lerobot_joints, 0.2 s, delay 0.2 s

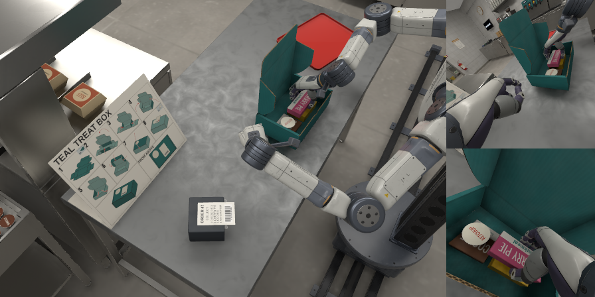R joints 72 6 -92 96 35 -91 95, 511 91 894, 0 0 -100, 100 -5 0, 51, tips 15 12 125, 21 78 125, 4 79 125, -13 78 121, -28 90 109. L joints 25 58 1 84 98 -88 -44, 516 431 997, -1 -24 -97, -66 73 -17, 0, tips 33 -78 94, 29 -110 121, 6 -40 64, -10 -37 59, -22 -38 54. Torso joints 709. Base. Camera 226 1114 2010, 31 -49 -81, -85 -53 0
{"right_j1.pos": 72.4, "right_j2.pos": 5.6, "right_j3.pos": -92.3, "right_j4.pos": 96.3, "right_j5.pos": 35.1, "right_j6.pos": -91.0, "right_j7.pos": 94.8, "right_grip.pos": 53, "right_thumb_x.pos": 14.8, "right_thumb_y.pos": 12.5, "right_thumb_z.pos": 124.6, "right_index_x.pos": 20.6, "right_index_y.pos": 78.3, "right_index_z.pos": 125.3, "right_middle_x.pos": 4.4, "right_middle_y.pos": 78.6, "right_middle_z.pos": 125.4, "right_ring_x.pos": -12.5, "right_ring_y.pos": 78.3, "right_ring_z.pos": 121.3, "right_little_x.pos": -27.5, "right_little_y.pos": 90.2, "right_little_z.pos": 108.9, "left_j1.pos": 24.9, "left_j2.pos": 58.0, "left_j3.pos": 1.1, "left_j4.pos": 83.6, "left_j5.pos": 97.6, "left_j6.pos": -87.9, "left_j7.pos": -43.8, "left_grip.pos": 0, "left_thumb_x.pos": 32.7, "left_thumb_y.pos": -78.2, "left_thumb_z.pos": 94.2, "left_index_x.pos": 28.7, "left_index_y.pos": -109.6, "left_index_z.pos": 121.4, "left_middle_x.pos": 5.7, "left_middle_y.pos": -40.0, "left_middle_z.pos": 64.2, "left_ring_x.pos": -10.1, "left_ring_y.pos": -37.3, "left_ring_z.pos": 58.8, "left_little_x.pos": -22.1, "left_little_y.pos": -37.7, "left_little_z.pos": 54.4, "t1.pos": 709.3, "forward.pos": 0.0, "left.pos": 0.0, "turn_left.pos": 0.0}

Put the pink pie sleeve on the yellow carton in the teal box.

{"right_j1.pos": 72.1, "right_j2.pos": 5.6, "right_j3.pos": -92.5, "right_j4.pos": 96.2, "right_j5.pos": 34.7, "right_j6.pos": -90.8, "right_j7.pos": 94.9, "right_grip.pos": 52, "right_thumb_x.pos": 14.8, "right_thumb_y.pos": 11.9, "right_thumb_z.pos": 124.6, "right_index_x.pos": 20.6, "right_index_y.pos": 78.9, "right_index_z.pos": 125.3, "right_middle_x.pos": 4.4, "right_middle_y.pos": 79.2, "right_middle_z.pos": 125.4, "right_ring_x.pos": -12.5, "right_ring_y.pos": 78.9, "right_ring_z.pos": 121.3, "right_little_x.pos": -27.5, "right_little_y.pos": 91.2, "right_little_z.pos": 108.4, "left_j1.pos": 24.9, "left_j2.pos": 58.0, "left_j3.pos": 1.1, "left_j4.pos": 83.6, "left_j5.pos": 97.6, "left_j6.pos": -87.9, "left_j7.pos": -43.8, "left_grip.pos": 0, "left_thumb_x.pos": 32.7, "left_thumb_y.pos": -78.1, "left_thumb_z.pos": 94.6, "left_index_x.pos": 28.6, "left_index_y.pos": -109.8, "left_index_z.pos": 121.3, "left_middle_x.pos": 5.7, "left_middle_y.pos": -40.1, "left_middle_z.pos": 64.2, "left_ring_x.pos": -10.2, "left_ring_y.pos": -37.6, "left_ring_z.pos": 58.6, "left_little_x.pos": -21.6, "left_little_y.pos": -38.0, "left_little_z.pos": 54.6, "t1.pos": 709.3, "forward.pos": 0.0, "left.pos": 0.0, "turn_left.pos": 0.0}
